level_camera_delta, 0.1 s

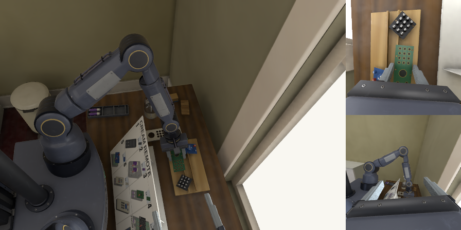R 64 583 143, -26 10 96, 93 -22 28, 110. L 96 1041 477, 21 95 -23, -97 18 -14, 51. Base. Camera 1069, 6 83 56, 100 -7 0

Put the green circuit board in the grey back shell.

R500500500500500500500 L500501500500500499491 B500500500
